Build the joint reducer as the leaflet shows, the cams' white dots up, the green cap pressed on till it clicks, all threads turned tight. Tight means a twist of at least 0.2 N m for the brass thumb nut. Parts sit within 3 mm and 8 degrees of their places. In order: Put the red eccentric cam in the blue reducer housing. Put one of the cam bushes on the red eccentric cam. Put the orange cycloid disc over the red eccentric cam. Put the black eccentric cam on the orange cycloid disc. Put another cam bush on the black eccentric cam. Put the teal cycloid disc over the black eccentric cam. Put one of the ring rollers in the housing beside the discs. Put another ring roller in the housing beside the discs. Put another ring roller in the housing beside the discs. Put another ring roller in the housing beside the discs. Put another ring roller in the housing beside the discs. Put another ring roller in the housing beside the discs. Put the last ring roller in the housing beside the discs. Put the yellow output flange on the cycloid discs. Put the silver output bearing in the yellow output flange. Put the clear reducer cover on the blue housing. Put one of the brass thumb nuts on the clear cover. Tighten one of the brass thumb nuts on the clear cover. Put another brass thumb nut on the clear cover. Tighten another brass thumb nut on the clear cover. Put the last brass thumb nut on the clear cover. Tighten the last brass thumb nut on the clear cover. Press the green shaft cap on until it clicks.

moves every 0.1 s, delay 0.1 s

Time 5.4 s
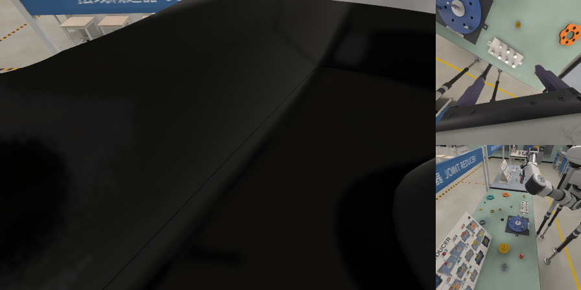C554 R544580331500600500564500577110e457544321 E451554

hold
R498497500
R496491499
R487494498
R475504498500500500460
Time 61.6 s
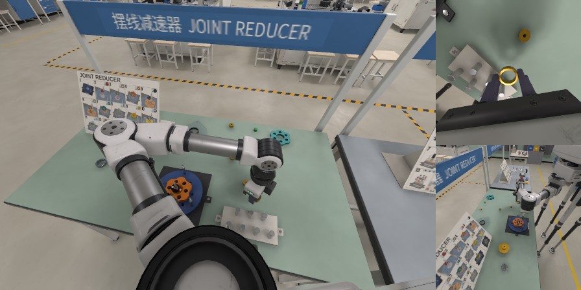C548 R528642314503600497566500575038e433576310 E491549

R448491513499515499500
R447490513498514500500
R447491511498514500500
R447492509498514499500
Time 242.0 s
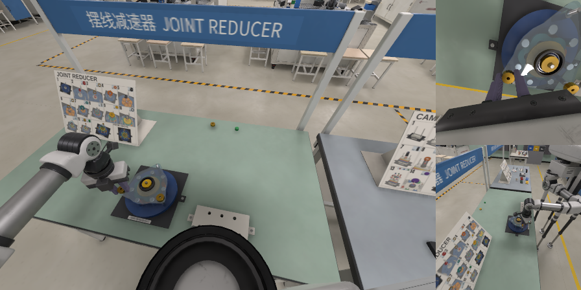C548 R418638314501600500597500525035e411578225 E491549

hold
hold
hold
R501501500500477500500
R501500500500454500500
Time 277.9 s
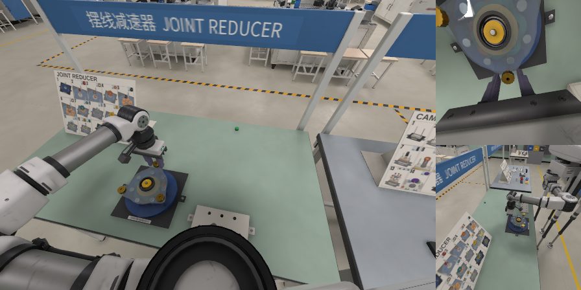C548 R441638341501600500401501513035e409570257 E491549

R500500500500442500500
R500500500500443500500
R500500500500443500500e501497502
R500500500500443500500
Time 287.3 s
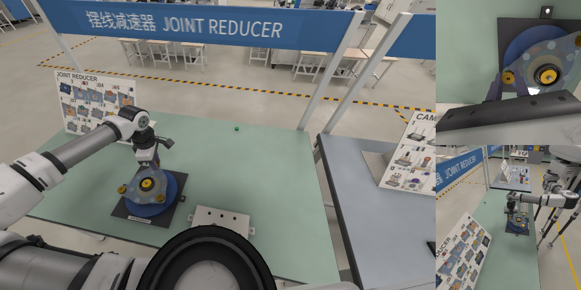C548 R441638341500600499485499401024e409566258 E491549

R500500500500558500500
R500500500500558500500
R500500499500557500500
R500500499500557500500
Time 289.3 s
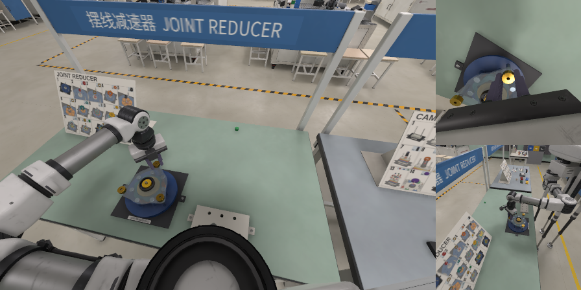C548 R441638341501600499588499547024e409573257 E491549

R499500501500535500500
hold
hold
hold
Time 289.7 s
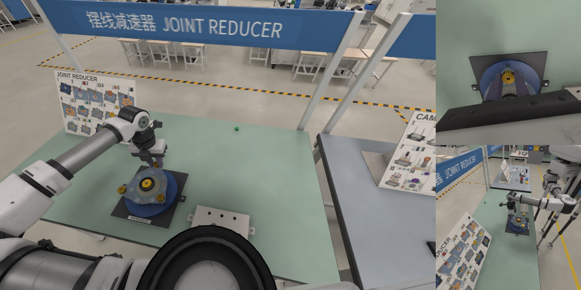C548 R441638341501600499600499496029e409574258 E491549

hold
hold
hold
R500501500500477500500e500502500
R500501500500454500500
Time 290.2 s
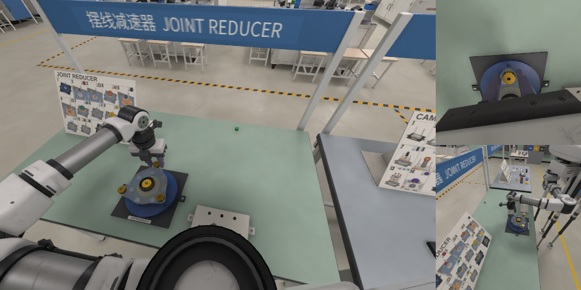C548 R441638341501600499600499500034e409574258 E491549

R500500500500443500500
R500499499500443500500
R500500499500443500500e500499499
R500500500500442500500
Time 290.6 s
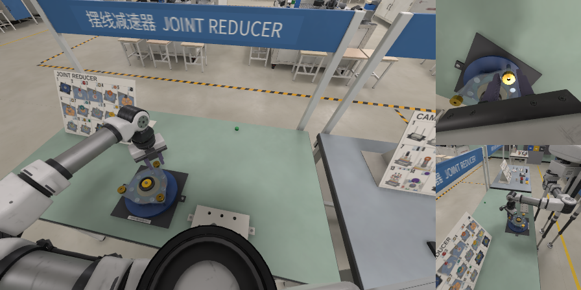C548 R441638341501600500569500572034e409573257 E491549

R500500500500442500500
R500500500500442500500
R500500500500443500500e500500500
R500500500500443500500
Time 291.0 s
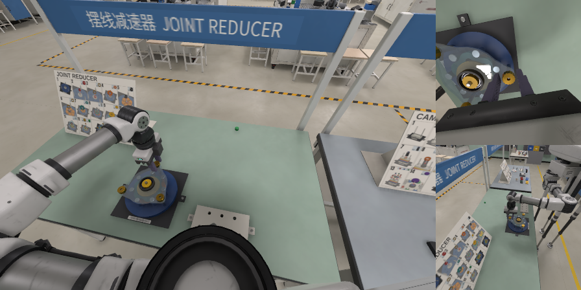C548 R441638341501600500503500600034e409572257 E491549

R500500500500442500500
R500500500500442500500
R500500501500443500500
R500500500500443500500e500499500
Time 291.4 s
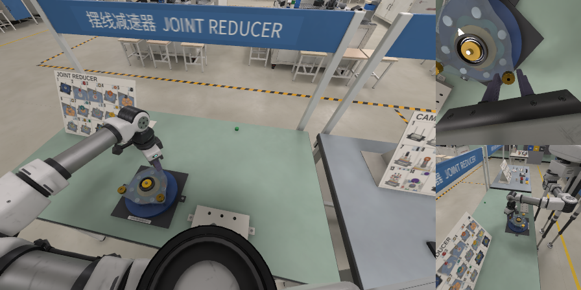C548 R441638341501600500421501561034e409571257 E491549

R500500500500443500500
R500500500500442500500
R500500500500442500500
R500500500500443500500
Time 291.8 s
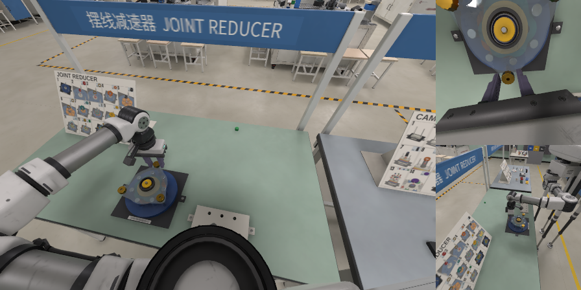C548 R441638341501600500402501482034e409570257 E491549

R500500500500443500500
R500500500500442500500e501497502
R500500500500442500500
R500500500500443500500
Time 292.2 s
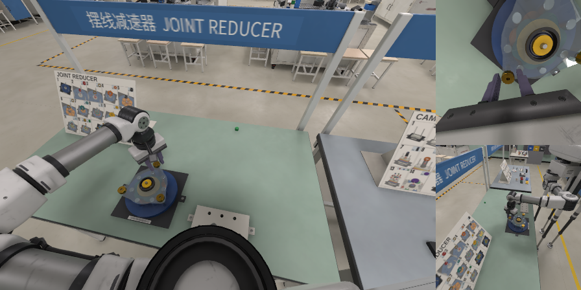C548 R441638341501600500439500421034e409568258 E491549

R500500500500443500500
R500499500500443500500
R500500500500442500500e501498502
R500500500500446500500
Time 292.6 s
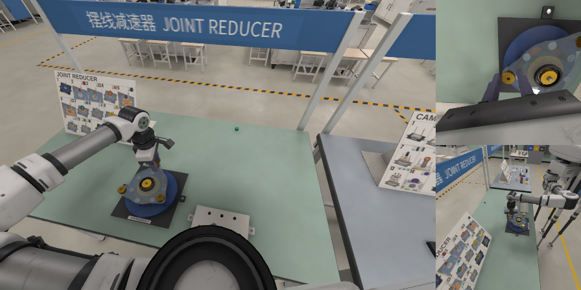C548 R441638341500600500517500401034e410565258 E491549

R500500500500466500500
R500500500500487500500
hold
R500500500500500500465
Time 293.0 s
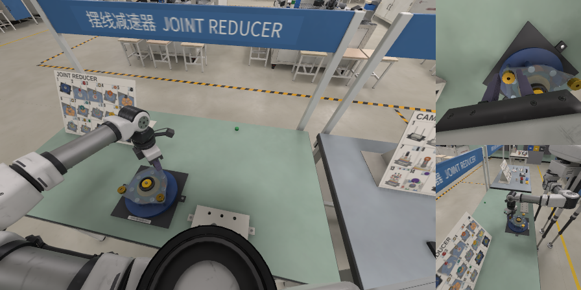C548 R441638341500600500564500423034e410565258 E491549

hold
hold
hold
hold
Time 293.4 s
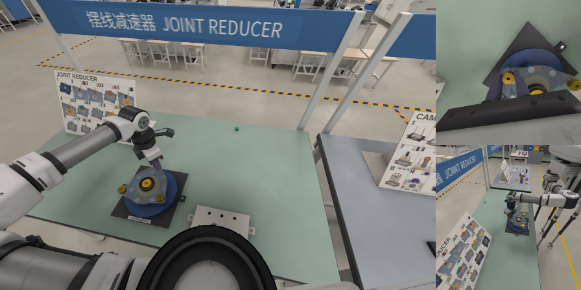C548 R441638341500600500564500423025e410565258 E491549

hold
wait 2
R500500500500523500500
R500500500500547500500
R500500500500557500500
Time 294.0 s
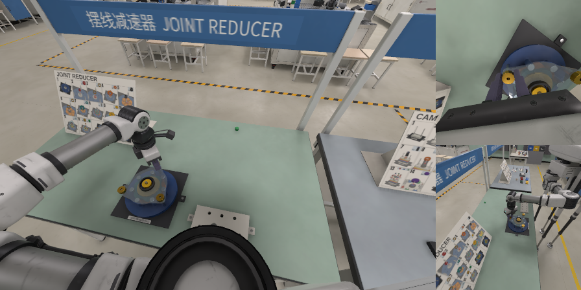C548 R441638341500600500536500407024e410565258 E491549

R500500500500557500500
R500500500500557500500
R500500500500558500500
R500500500500558500500
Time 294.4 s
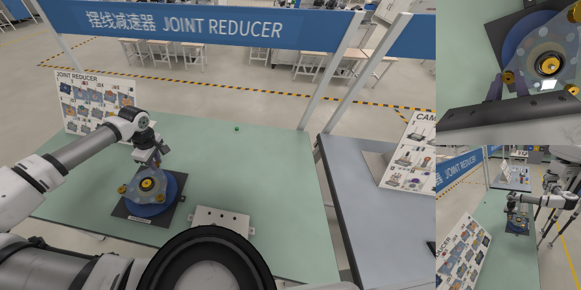C548 R441638341501600500455500411024e409567258 E491549

R499500500500558500500e499507499
R499500500500557500500
R499500500500557500500
R499500499500558500500
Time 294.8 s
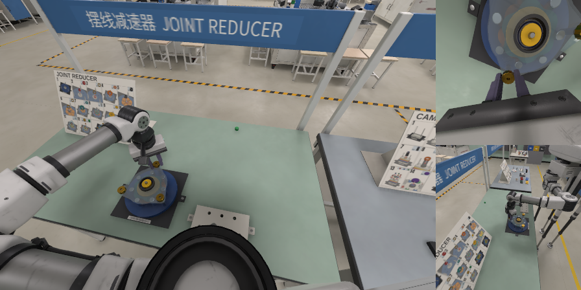C548 R441638341501600500407501463024e409569258 E491549

R499500499500558500500
R499500499500557500500
R499500499500557500500
R499500500500558500500
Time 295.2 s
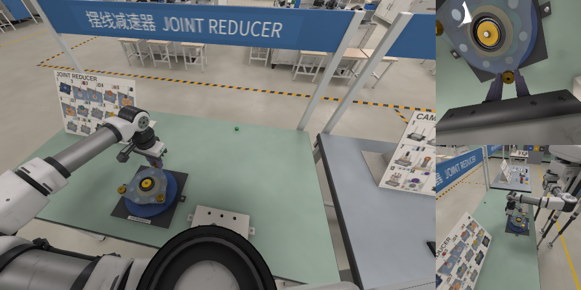C548 R441638341501600500416501554024e409571257 E491549

R499500500500558500500
R499500500500557500500
R499500500500557500500
R499500500500558500500
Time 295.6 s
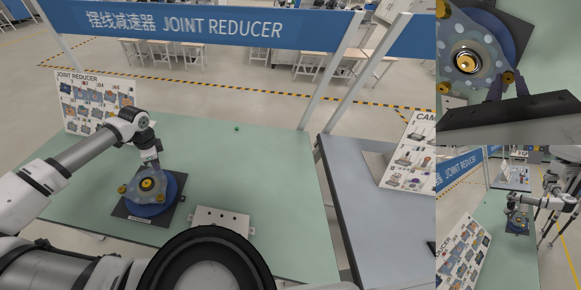C548 R441638341501600500483500599024e409572257 E491549

R499500500500558500500e499505498
R499500500500557500500
R499501500500557500500
R499501500501558500500
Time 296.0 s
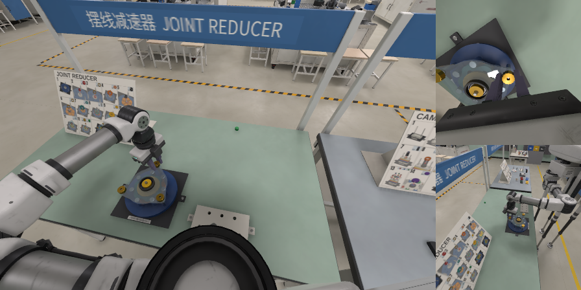C548 R441638341501600499562500578024e409573258 E491549

R499501500501558500500
R499501500500558500500
R499501500500554500511
R499501500500534500500
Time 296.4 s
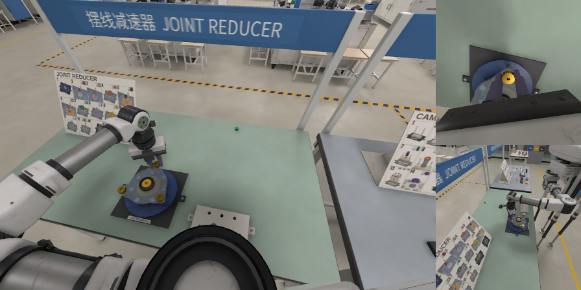C548 R441638341501600499600499508024e409574258 E491549

hold
R499500500500502500500
hold
hold
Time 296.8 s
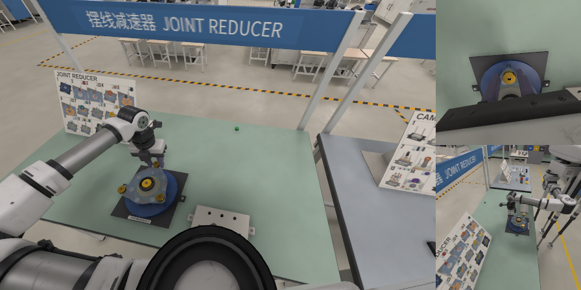C548 R441638341501600499600499496035e409574257 E491549

hold
hold
R500501500500477500500
R500500500500453500500e500501500
R500500500500443501500
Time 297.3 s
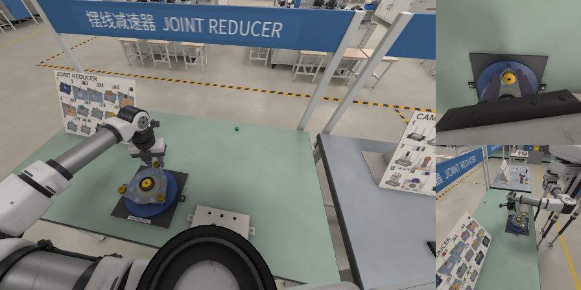C548 R441638341501600499598499518035e409574257 E491549

R500500500500443501500
R500500500500443500500
R500500500500442500500
R500500500500442500500e500500500
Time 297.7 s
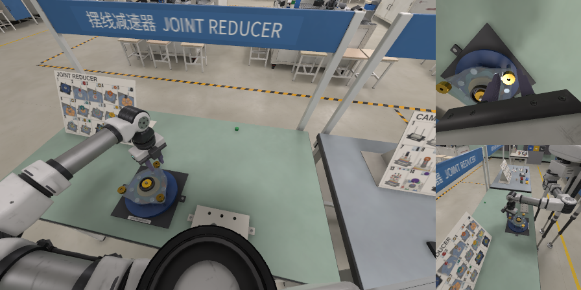C548 R441639341500600499543500590035e409573258 E491549

R500500500500442500500
R500500500501443500500
R500500500500443500500
R500500500500442500500
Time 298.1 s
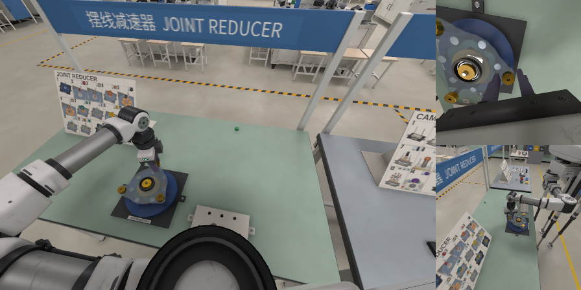C548 R441638341500600500462500593035e409572257 E491549

R500500500500442500500e500499500
R500500500500443500500
R500500500500443500500
R500500500500442500500
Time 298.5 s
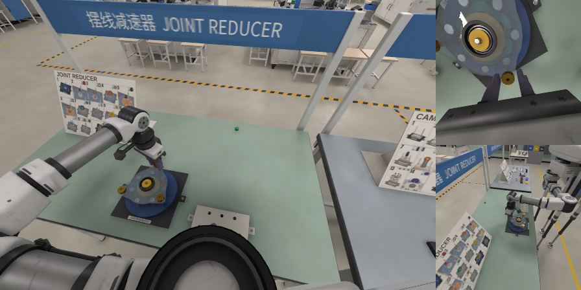C548 R441639341501600499406501534035e409571258 E491549

R500500500500442500500
R500500500500442500500e500497499
R500500500500443501500
R500500500500443500500
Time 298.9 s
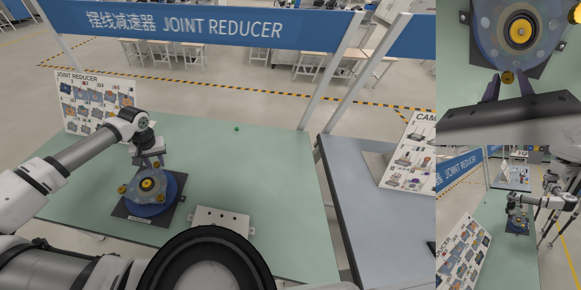C548 R441639341500600500412500453035e409569258 E491549

R500500500500443500500e500497499
R500500500500442500500
R500500500500442500500
R500500500500442500500e501497502
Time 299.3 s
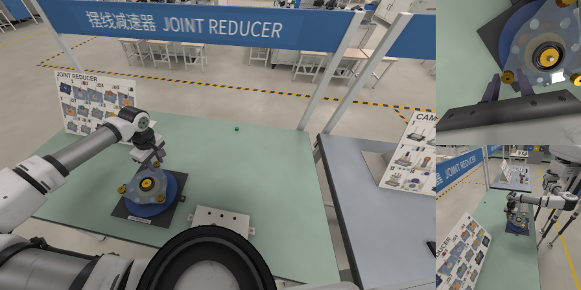C548 R441639341501600500466500406035e409568258 E491549

R500500500500443500500
R500500500500443500500
R500499500500446500500
R500500500500465500500
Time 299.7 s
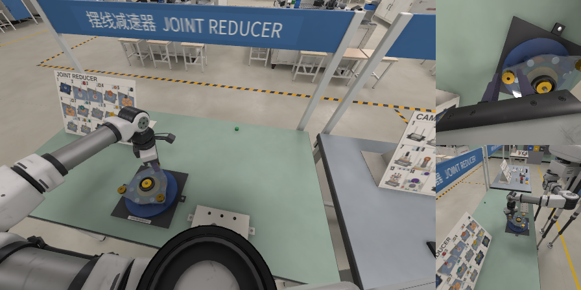C548 R441638341501600500555500416035e410565258 E491549

hold
hold
R500499500500500500465
hold
